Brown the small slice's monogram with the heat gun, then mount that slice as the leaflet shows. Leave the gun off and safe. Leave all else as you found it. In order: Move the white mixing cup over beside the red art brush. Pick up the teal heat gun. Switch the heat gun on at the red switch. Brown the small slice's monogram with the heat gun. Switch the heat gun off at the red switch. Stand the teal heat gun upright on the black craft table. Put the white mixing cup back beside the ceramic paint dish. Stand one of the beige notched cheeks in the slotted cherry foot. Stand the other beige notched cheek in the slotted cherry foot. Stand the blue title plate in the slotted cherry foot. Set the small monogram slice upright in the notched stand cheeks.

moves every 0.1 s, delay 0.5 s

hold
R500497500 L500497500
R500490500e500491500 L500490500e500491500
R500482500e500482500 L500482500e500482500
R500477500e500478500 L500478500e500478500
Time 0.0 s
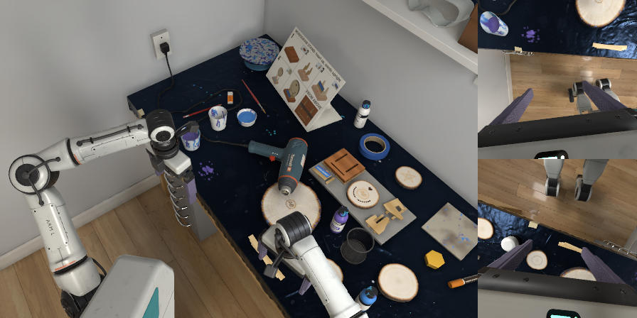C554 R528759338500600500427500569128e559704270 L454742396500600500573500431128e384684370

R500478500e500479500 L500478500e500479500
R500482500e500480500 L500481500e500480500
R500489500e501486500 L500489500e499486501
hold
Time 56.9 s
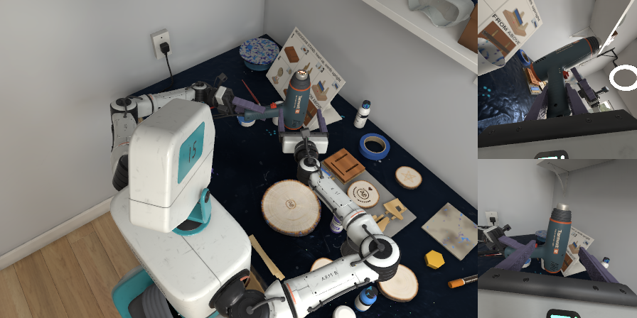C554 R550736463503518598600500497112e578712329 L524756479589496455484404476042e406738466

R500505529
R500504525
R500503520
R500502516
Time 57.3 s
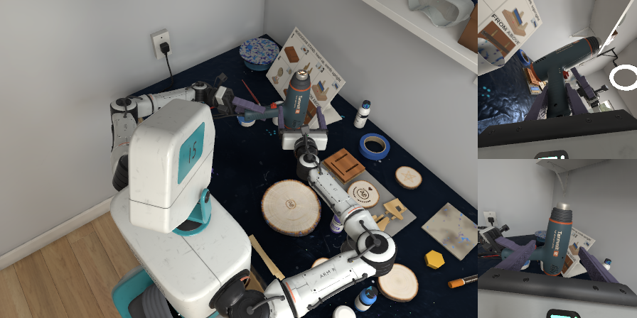C554 R550737471502518598600500497112e575713337 L524756479589497455484404475042e406738466

R500501508
R500500502
hold
hold
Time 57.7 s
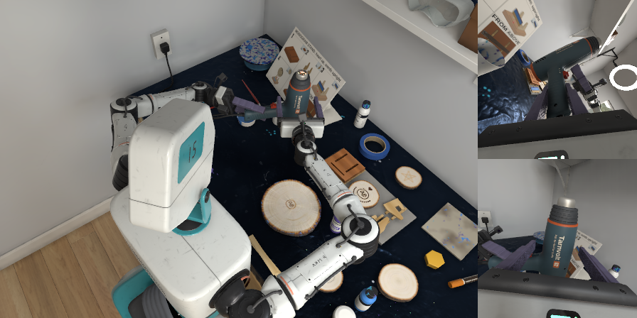C554 R550739483502518598600500497112e569715347 L524756479589497455484404475042e406738466

R499499500500500500460
R500499500500500500460
R500500499501500500460
R500500499
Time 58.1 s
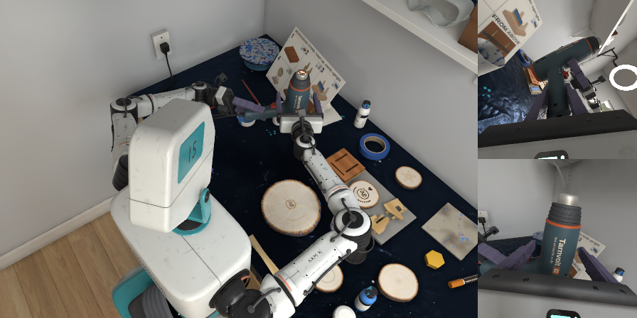C554 R550740487503518598600500497112e568716348 L524756479589496455484404475042e406738466

R500500500500500500500
R500500500500500500460
R499500499500500500460
R499500499500500500490
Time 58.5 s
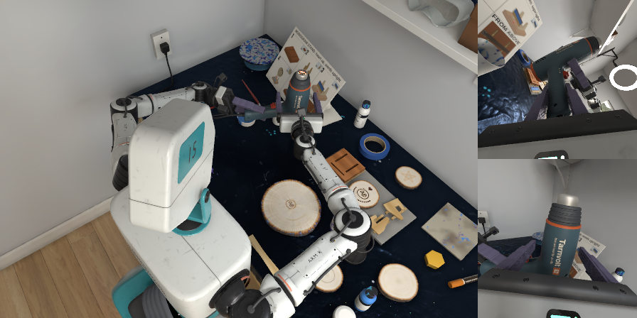C554 R550740487503518598600500497112e568716348 L524756479589496455484404475042e406738466

R499499500500499500490 L500498500
R499500500500499500490 L500498500500500498500
hold
hold
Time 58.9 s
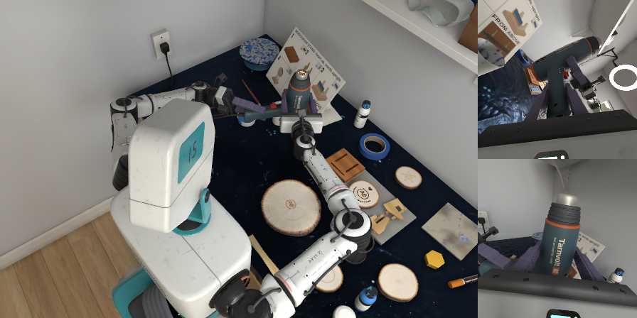C554 R550740487503517599600500497078e568716348 L524756479589496455484404475042e406738466

hold
hold
hold
hold
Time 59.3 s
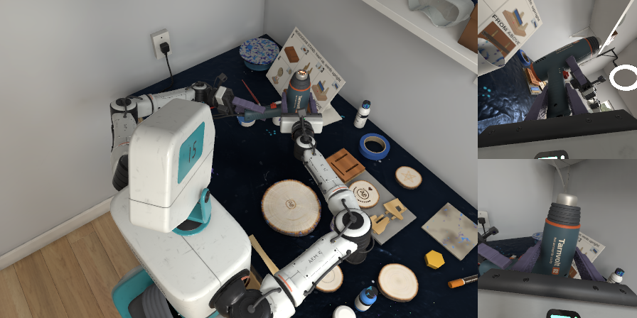C554 R550740487503517599600500497078e568717348 L524756479589496455484405475042e406738466

hold
R499499499
hold
hold
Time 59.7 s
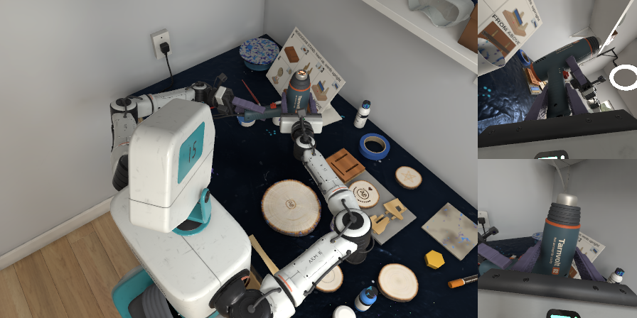C554 R550740487503517599600500497078e568717348 L524756479589496455484405475042e406738466

hold
L500499500500500499538
hold
hold
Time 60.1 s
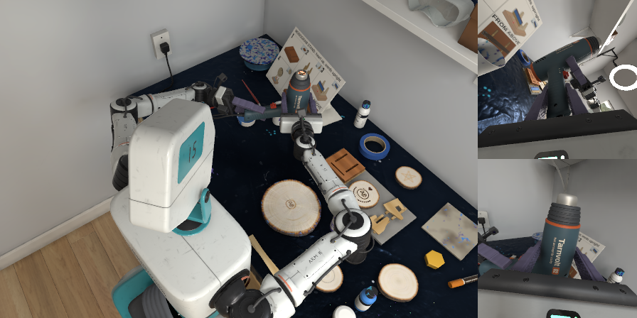C554 R550740487503517599600500497078e568717348 L524756479589496455484405475042e406738466

hold
hold
hold
L499500505
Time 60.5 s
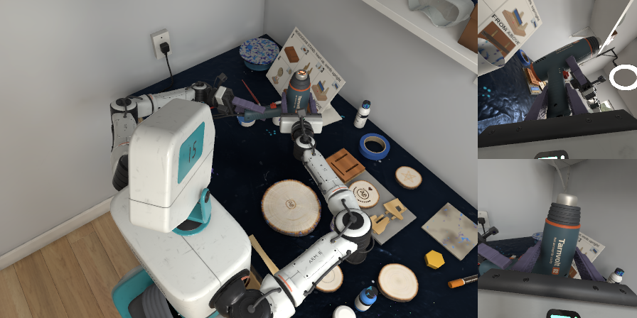C554 R550740487503517599600500497078e568717348 L524756479589497455484405475042e406738466

R500498500 L499499515
L498497523
L498496527
L497493529
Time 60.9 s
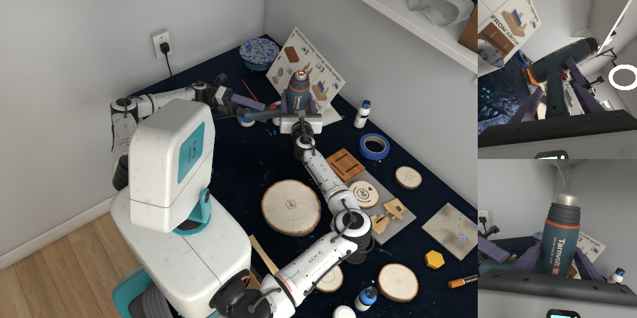C554 R550740486502517598600499498078e568716348 L524756479589496455483405475080e407739466

L496489530
R502502497500503500500 L495484528
R505510492500508500500 L494481525
R508517488500511500500 L494483520
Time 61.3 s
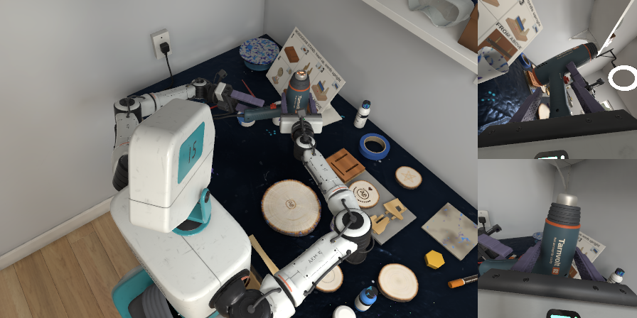C554 R550740487502517598600499498078e568716348 L523755485589495454482405475080e410739466

R508522488500510500500 L496487514
R506525491500508500500 L498493508
R503527495501505500500 L500497503
R501528497
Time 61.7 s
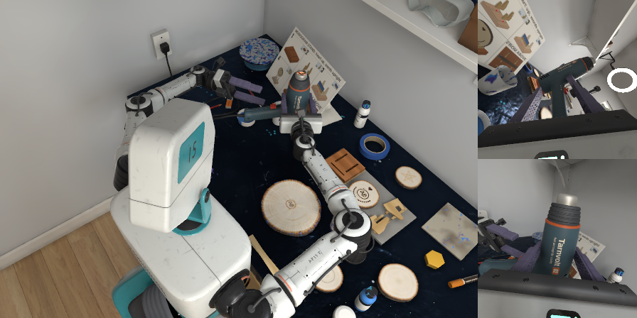C554 R551741486506517598600499494078e568718348 L521750499589496454483405475080e422738469

R501529499500501501500
R500528499
R499525499
R500520499
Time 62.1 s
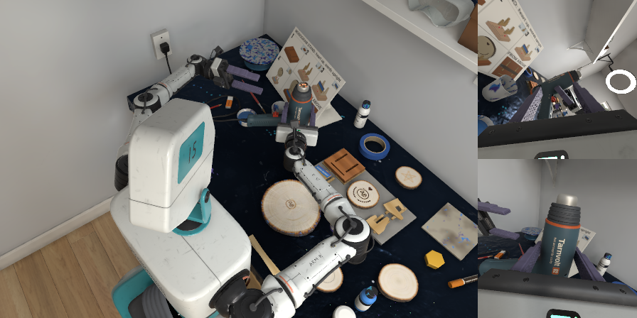C554 R554752481520517596598499480078e568727348 L520745505589496454483405475080e427736469

R499514500
R499507500
hold
hold
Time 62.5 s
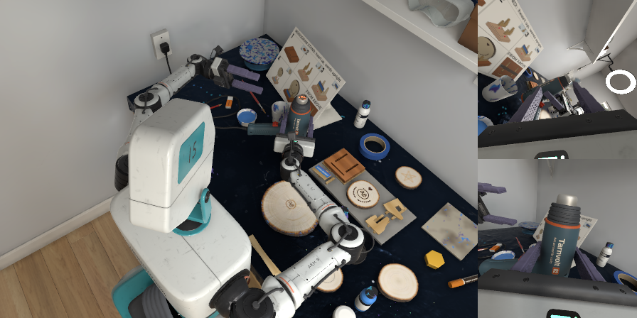C554 R554763481521517596598499479078e567735348 L520745505589496454483405475080e426736469

hold
R500501499
R500502500 L500501501
hold
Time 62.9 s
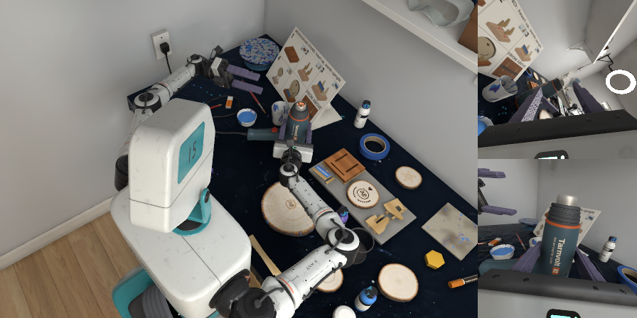C554 R554770481521517596598499479078e565740348 L520745505589496455483405475080e426736469

hold
hold
R501502499500500500534 L503505501508498502528
R500502498 L506510502517497504500
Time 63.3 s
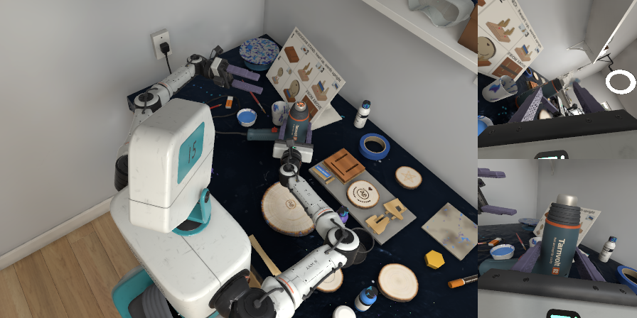C554 R554770481521517596598499479078e565740348 L520745505589496455483405475080e427736469

R498500488 L508514504525497507500
R496498476 L510517505531497509500
R495494470 L509518505533499510500
R493493470 L508518506533501511500
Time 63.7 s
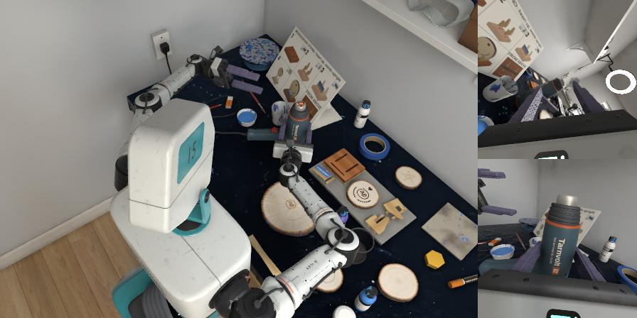C554 R554770481521517596598499479078e565740348 L520746505589497455483405474080e426736469

R493491468 L508518506533503511500
R495488465 L508518506532505512500
R503485463500498502500 L508518506531507514500
R514484462500495503500 L508517506530508514500
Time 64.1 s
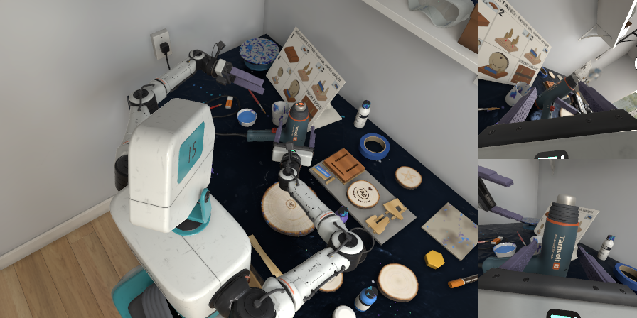C554 R553769474521517596598499479112e570739341 L524752506590523462494422438108e421730470

R527483460500493505500 L507517505527509514500
R535483459499491506500 L506517505523508513500e514486500
R539484458497490507500 L507520503515506509500
R539486456494490508500 L508523501506503504500
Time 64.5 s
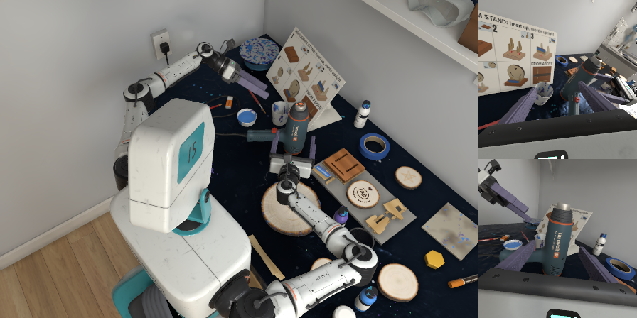C554 R550765459520517596598499479112e577736330 L528760509581553476499461408108e422724470

R536489457491491507500 L507520500502501501500
R534491459490493507500 L505514500
R532491460489495507500 L503508500
R530493460487496507500e483442482
